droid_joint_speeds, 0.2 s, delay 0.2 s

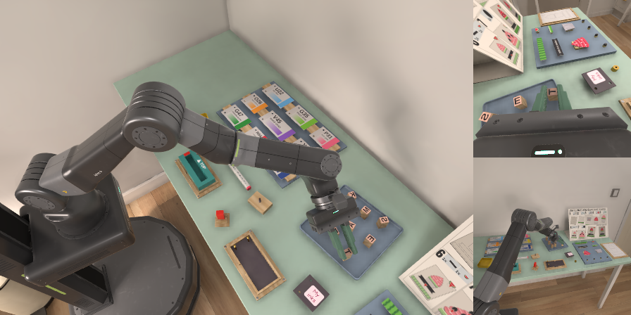R joints 29 63 45 124 -58 89, 656 -471 857, -3 -79 -62, -100 4 0, 19. Torso joints 391. Base. Camera 378 -638 1651, 17 56 -81, 90 -43 -11

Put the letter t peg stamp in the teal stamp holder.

[-0.18, -0.40, 0.54, 0.03, -0.15, 0.29, 0.88, 0.000, 0.000, 0.000, 0.00]
